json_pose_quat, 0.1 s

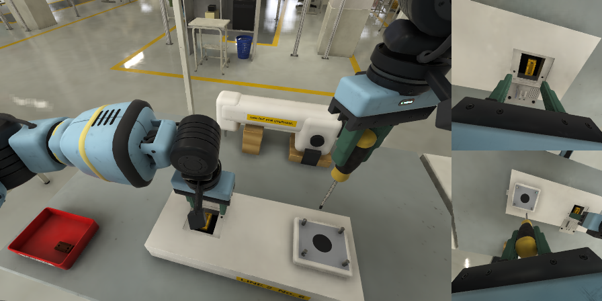R 408 -161 295, 0 0 -100, -32 95 0, 29. L 411 73 103, 11 -1 -99, 15 99 1, 59. Base. Head 6 45. Camera 163 9 527, 71 7 -70, 10 -99 0
{"right": {"position": [0.408, -0.161, 0.295], "rotation": [0.001, -0.164, 0.986, 0.001], "gripper": 0.029}, "left": {"position": [0.411, 0.073, 0.103], "rotation": [0.055, 0.076, 0.996, 0.001], "gripper": 0.059}, "base": [0.000, 0.000, 0.000], "head": [0.100, 0.778]}

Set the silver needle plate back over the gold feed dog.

{"right": {"gripper": 0.000}, "left": {"position": [0.443, 0.059, 0.108], "rotation": [0.019, 0.076, 0.997, 0.003], "gripper": 0.099}}
